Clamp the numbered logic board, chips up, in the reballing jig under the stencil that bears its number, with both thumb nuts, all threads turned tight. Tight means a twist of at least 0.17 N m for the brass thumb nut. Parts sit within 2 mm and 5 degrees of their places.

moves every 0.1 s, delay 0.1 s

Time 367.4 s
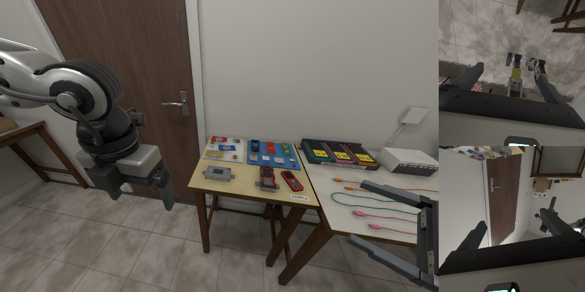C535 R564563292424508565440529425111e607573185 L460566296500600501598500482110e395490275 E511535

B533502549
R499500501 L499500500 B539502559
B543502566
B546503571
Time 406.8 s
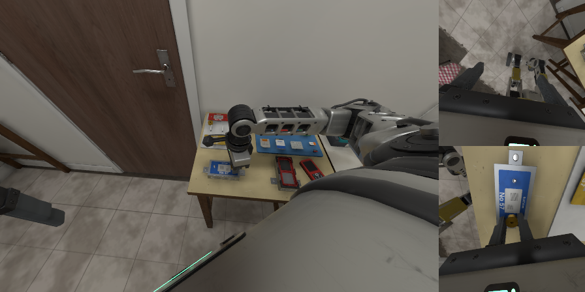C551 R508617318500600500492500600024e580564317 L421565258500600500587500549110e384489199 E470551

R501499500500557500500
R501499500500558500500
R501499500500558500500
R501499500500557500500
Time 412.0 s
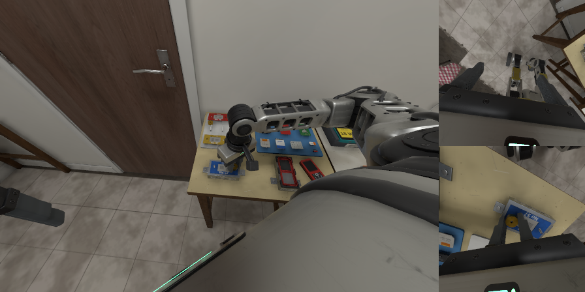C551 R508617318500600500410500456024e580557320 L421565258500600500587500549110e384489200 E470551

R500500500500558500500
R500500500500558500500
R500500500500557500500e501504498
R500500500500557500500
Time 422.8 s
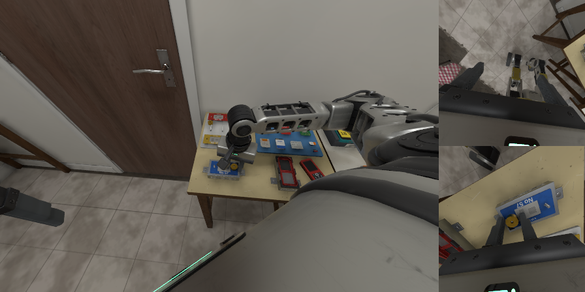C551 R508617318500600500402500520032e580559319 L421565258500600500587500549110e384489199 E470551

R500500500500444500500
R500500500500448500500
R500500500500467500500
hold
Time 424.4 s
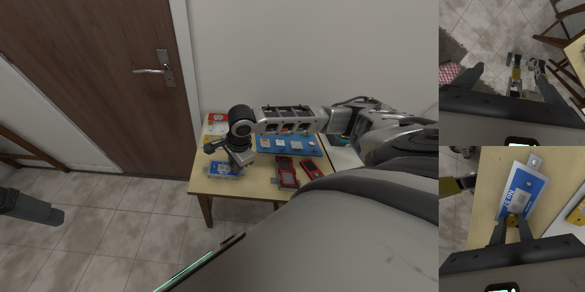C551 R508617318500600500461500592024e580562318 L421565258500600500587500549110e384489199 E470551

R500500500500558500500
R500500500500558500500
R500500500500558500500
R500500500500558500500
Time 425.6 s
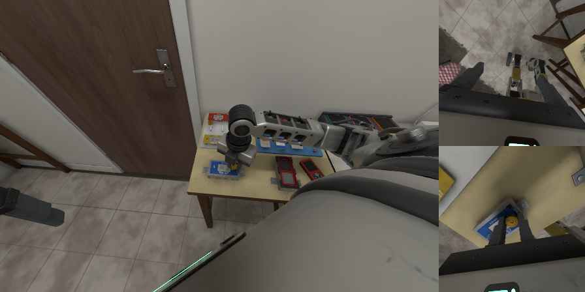C551 R508617318500600500578500438025e579574311 L421565258500600500587500549110e384489199 E470551

R500501500500534500500
R500501500
hold
hold
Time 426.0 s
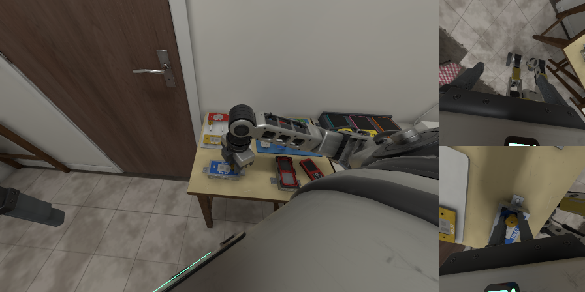C551 R508617318500600500547500412025e578578308 L421565258500600500587500549110e384489200 E470551

R500500500500515500500
R500500500500528500500
R500500500500520500500
R500500500500507500500
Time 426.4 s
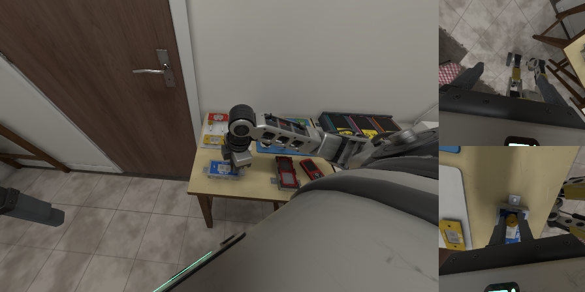C551 R508617318500600500525500403025e577580307 L421565258500600500587500549110e384489199 E470551

hold
hold
hold
R499500500500501500514
hold
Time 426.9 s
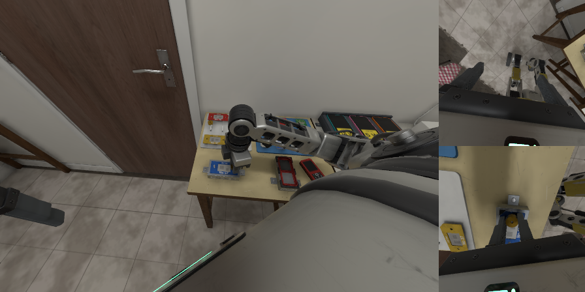C551 R508617318500600500522500402025e577580306 L421565258500600500587500549110e384489200 E470551

hold
hold
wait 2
R500491500
R499482503500497500500
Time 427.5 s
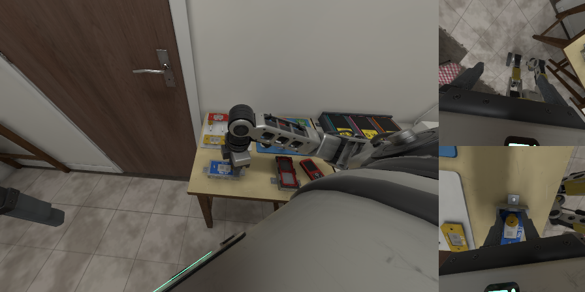C551 R508617318500600500521500402038e577580306 L421565258500600500587500549110e384489200 E470551

R493483520500487500500e491489517
R486489538500476500500e487478528
R482495548500471500500e485473531
R481498552500469500500e481479525
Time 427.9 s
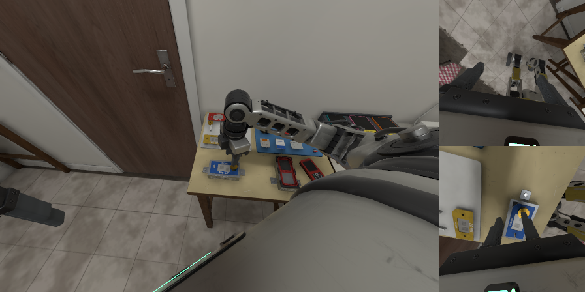C551 R505611326500600500540500408038e573575314 L421565258500600500587500549110e384489200 E470551

R481500552500467500500
R481501552501467500500
R481501552501467501500
R481500552501467501500
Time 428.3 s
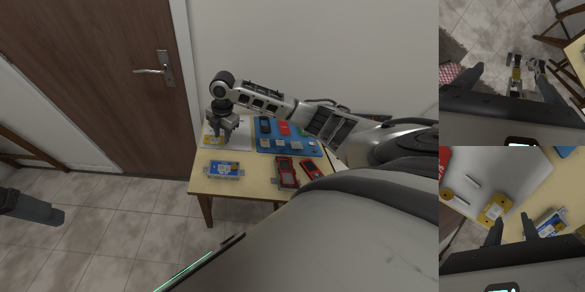C551 R497611349500600499578499438038e563568323 L421565258500600500587500549110e384489200 E470551

R480501552501467500500
R480502551501468500500
R483506544501472500500
R487511535501478500500
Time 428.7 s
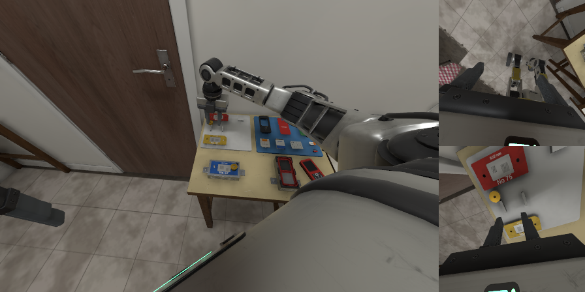C551 R489611372500600499598500482038e547562330 L421565258500600500587500549110e384489200 E470551

R492514520501487500500
R497515506
R499510500
hold
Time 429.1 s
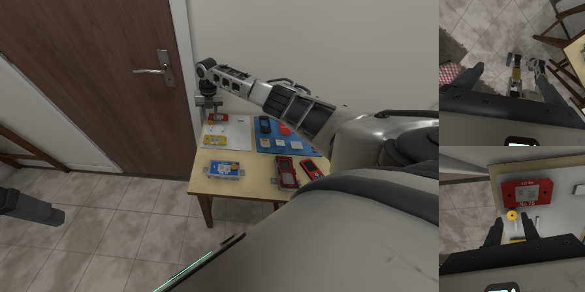C551 R486616382500600500600500504038e536560331 L421565258500600500587500549110e385489200 E470551

R500501500
hold
hold
hold
R500506499
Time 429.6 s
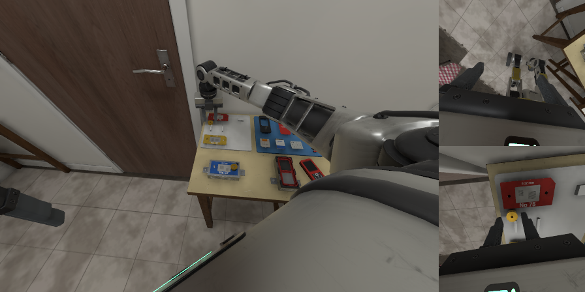C551 R485617382500600500600500504038e536560331 L421565258500600500587500549110e384489200 E470551

R500513499
R500514499
R500511500
hold
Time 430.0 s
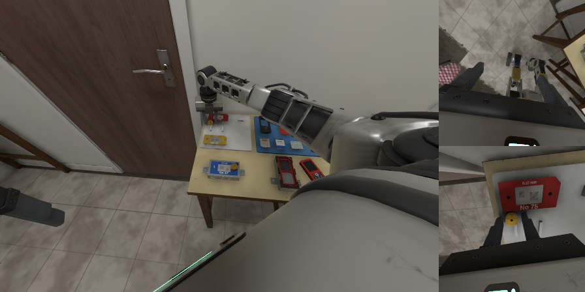C551 R486622382500600500600500503038e536562330 L421565258500600500587500549110e384489200 E470551

R500502500
hold
hold
R500500500500500500480
hold
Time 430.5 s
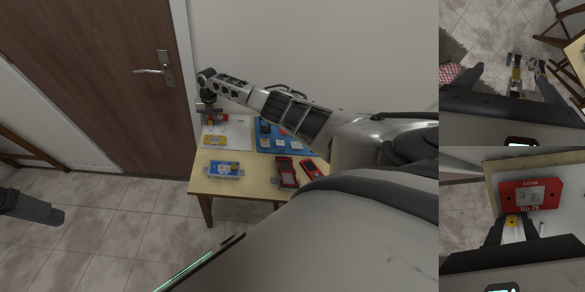C551 R486623382500600500600500504038e535562330 L421565258500600500587500549110e384489200 E470551

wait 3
R500500500500500500493
hold
hold
R500491500
R500481499500498500500
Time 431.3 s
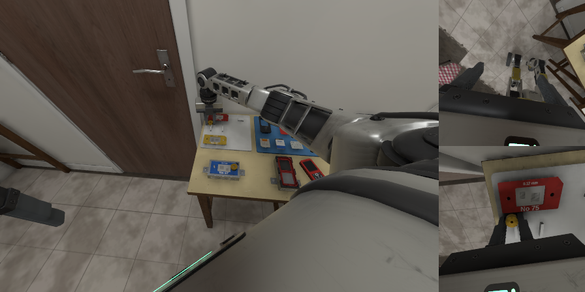C551 R486623382500600500600500504024e535562330 L421565258500600500587500549110e384489200 E470551

R500471496500490500500
R501468491499481500500e514488505
R502477484499468500500e518491504
R503490479500457500500
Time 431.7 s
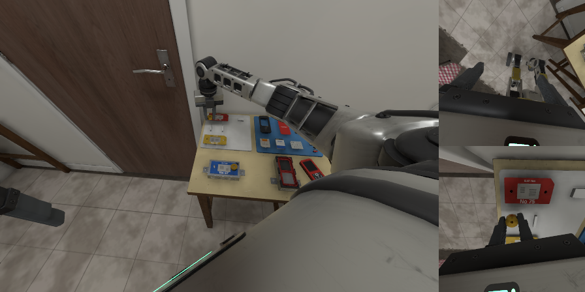C551 R486612380500600500598500519024e539559331 L421565258500600500587500549110e384489200 E470551

R502498477500452500500
R502499477499452499500
R502499477499452499500
R502500477500452500500
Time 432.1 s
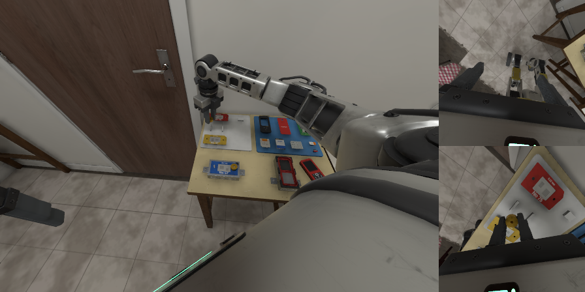C551 R486609370500600500563500577024e547558331 L421565258500600500587500549110e384489199 E470551

R503500477500452500500
R503499477500452500500e513495500
R502499477500451500500
R501499477499451500500
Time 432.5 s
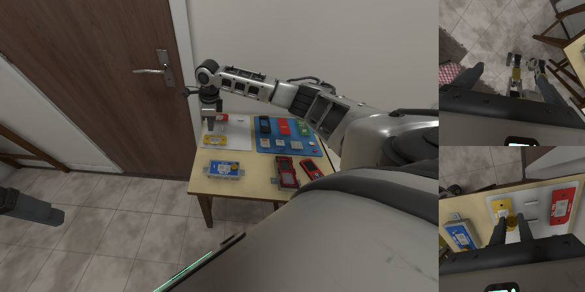C551 R487609360500600500495500600024e553558331 L421565258500600500587500549110e384489199 E470551

R502500477499452500500
R502500477500452500500
R502500477500452500500
R502499477500452500500
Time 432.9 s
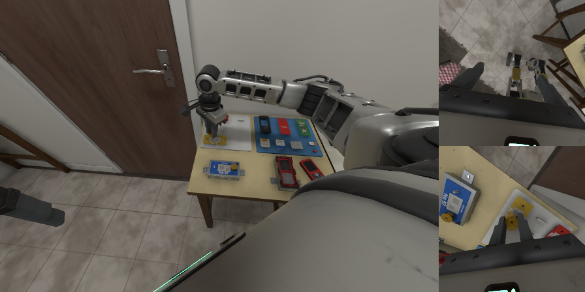C551 R488609350500600500429500570024e558557330 L421565258500600500587500549110e384489200 E470551

R502499478500452500500
R502499477500452500500
R502499477500451500500e505494501
R503499477500451500500e504493501
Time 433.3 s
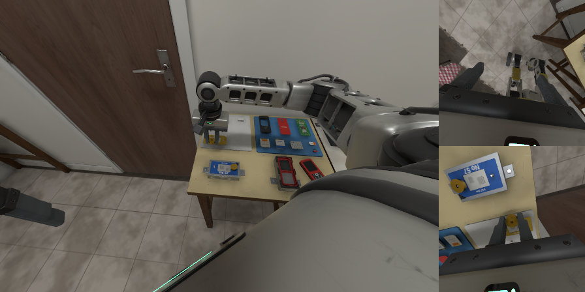C551 R489608339500600500400500504024e560556330 L421565258500600500587500549110e384489200 E470551

R502499477500452500500
R502500477500452500500
R502500477500452500500
R502500478500453500500
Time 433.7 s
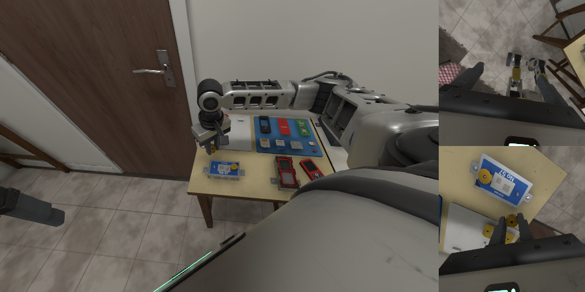C551 R490608329500600500424500435024e562554330 L421565258500600500587500549110e384489200 E470551

R502504480500458500500
R502508484500465500500
R501512490500480500500
R500512497500493500500
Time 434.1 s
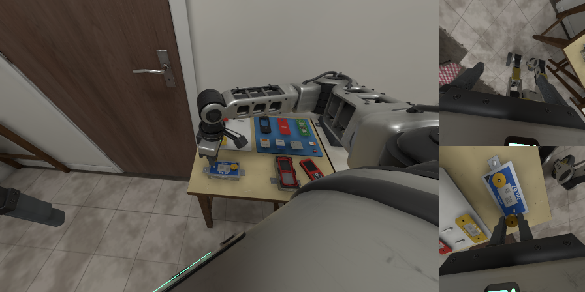C551 R491610320500600500478500403024e562554330 L421565258500600500587500549110e384489200 E470551

R500508500
hold
R500500500
hold
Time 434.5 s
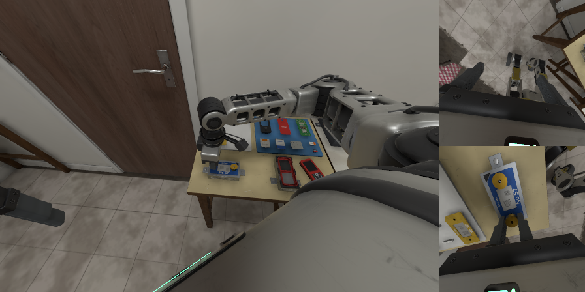C551 R491614319500600500484500401024e562555330 L421565258500600500587500549110e384489200 E470551

hold
R500501500
R501503500
R501505500
R501506500
R500504500
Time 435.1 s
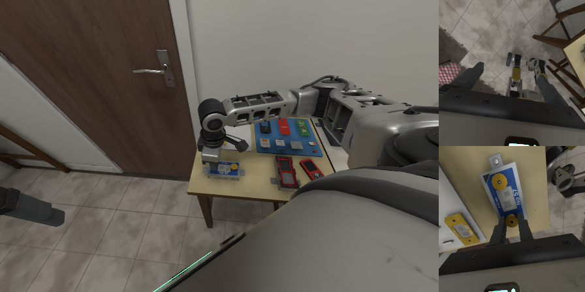C551 R491615320500600500484500401024e562556329 L421565258500600500587500549110e384489200 E470551

hold
hold
hold
R500503500
R500506500
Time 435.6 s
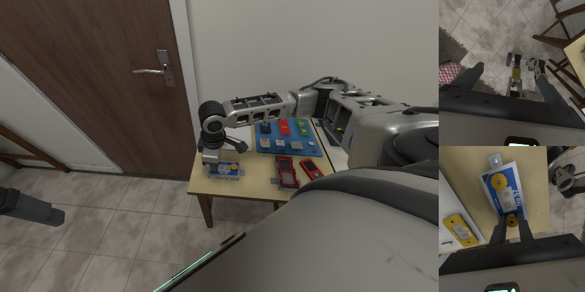C551 R491616320500600500484500401024e562556329 L421565258500600500587500549110e384489200 E470551

hold
hold
R500501500500524500490
R500501500500548500500
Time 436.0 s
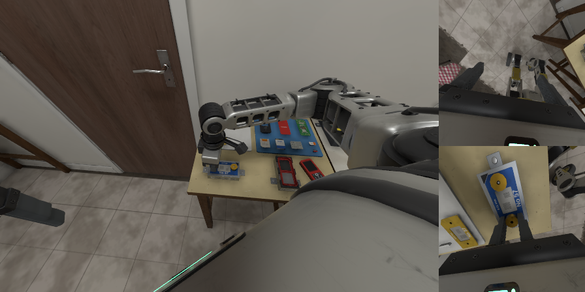C551 R491617320500600500484500401024e562557329 L421565258500600500587500549110e384489200 E470551

R500501500500557500500
R500501500500558500500
R500501500500557500500
R500501500500557500500e500507497
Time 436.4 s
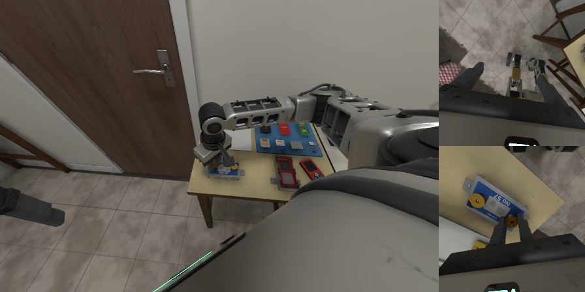C551 R491617320500600500419500442024e562560328 L421565258500600500587500549110e384489200 E470551

R500501500500558500500
R500501500500558500500
R500501500500557500500
R500501500500557500500
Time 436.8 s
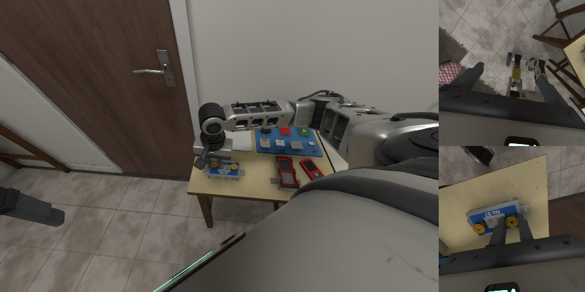C551 R491617319500600500403500524024e563564326 L421565258500600500587500549110e384489200 E470551

R500501500500558500500
R500501500500558500500
R500501500500558500500
R500501500500557501500
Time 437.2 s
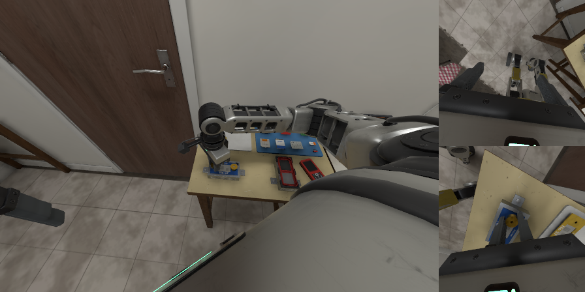C551 R491617320500600500456500590024e562569324 L421565258500600500587500549110e384489200 E470551

R500501500500557501500
R500501500500557500500e499510494
R500501500500557500500
R500501500500558500500e499509494
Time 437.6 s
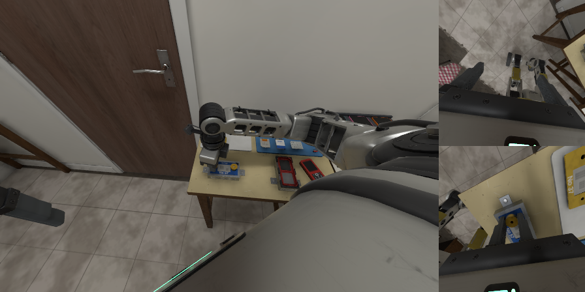C551 R491617320500600500539500592024e562573321 L421565258500600500587500549110e384489200 E470551

R500501500500558500500e500504497
R500501500500557500500e500503498
R500501500500557500500e501502499
R500501500500557500500e501499501
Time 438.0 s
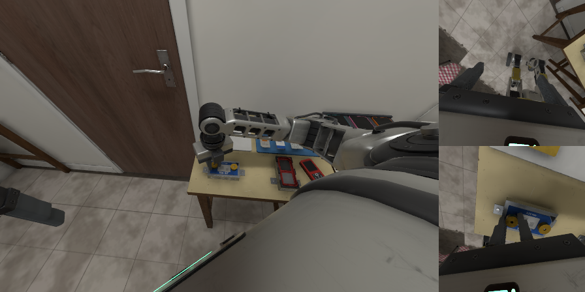C551 R491617320500600500596500530024e561576319 L421565258500600500587500549110e384489200 E470551

R500501500500557500500e501500500
R500501500500557500500e501499500
R500501500500557500500
R500501500500553500500e499508495
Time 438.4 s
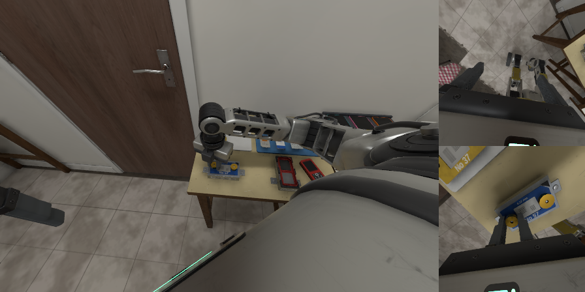C551 R491617320500600500584500446024e561576319 L421565258500600500587500549110e384489200 E470551

R500501500500533500500
R500501500500512500500
hold
hold
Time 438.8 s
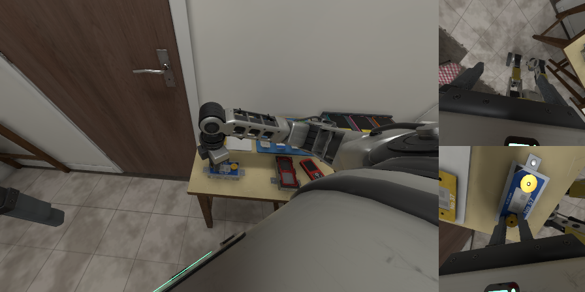C551 R491617320500600500547500412024e561578318 L421564258500600500587500549110e384489200 E470551

R500501500500476500510
R500501500500452500508
R500500500500444500500
R500499500500444500500
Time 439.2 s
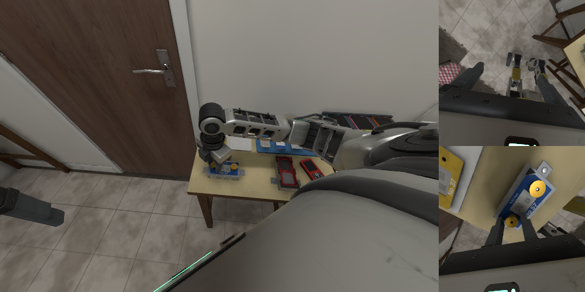C551 R491617320500600500574500433032e561576319 L421564258500600500587500549110e384489200 E470551

R500500500500444500500
R500500500500444500500
R500500500500444500500e502486508
R500500500499444500500
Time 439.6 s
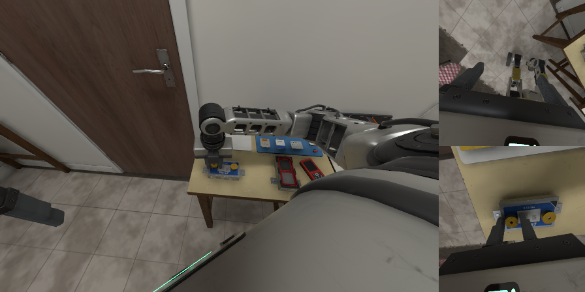C551 R491617320500600500599500512032e562571322 L421564258500600500587500549110e384489199 E470551

R500500501499444500500
R500500500500444500500
R500500500500444500500
R500499500500444500500
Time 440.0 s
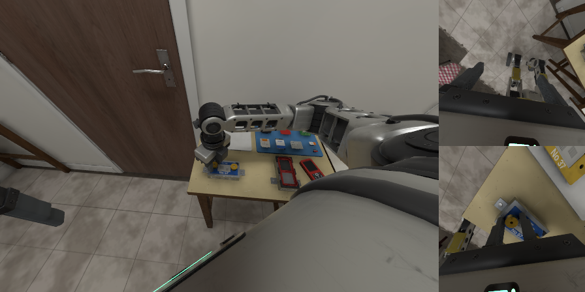C551 R491617320500600500556500583032e563566325 L421565258500600500587500549110e384489200 E470551

R500500500500445500500
R500500500500445500500
R500500500500444500500e500489505
R500500500500444500500
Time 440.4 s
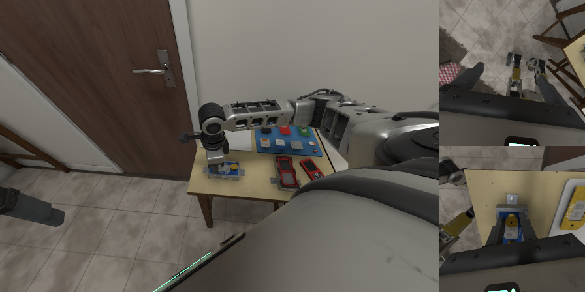C551 R491617320500600500475500597032e562562327 L421565258500600500587500549110e384489200 E470551

R500500500500444500500
R500500500500444500500
R500499500500444500500
R500500500500444500500
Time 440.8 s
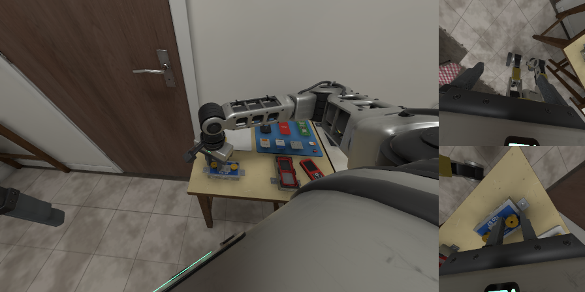C551 R491617320500600500411500545032e562558329 L421565258500600500587500549110e384489200 E470551

R500500500500445500500
R500500500500445500500
R500500500500444500500e499489504
R500500500500444500500
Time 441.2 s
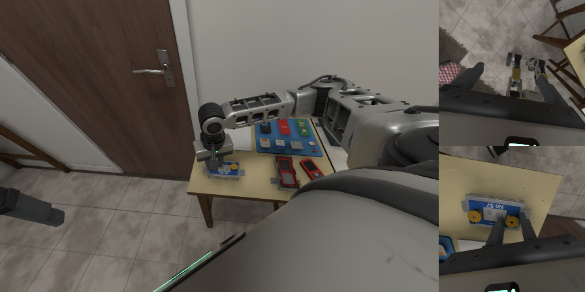C551 R491617320500600500407500463032e562555330 L421565258500600500587500549110e384489200 E470551

R500499500500444500500
R500500500500448500500
R500500500500468500500
R500500500500489500500
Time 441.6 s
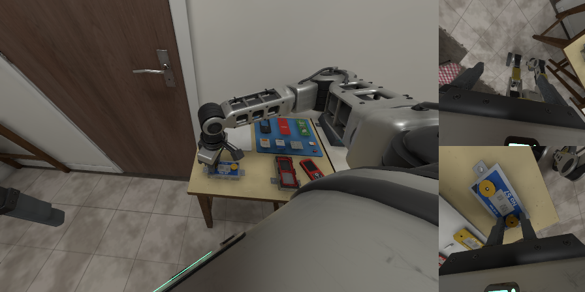C551 R491617319500600500465500406032e561551331 L421565258500600500587500549110e384489200 E470551

hold
R500500500
R500500500500504500468
R500500500500524500500
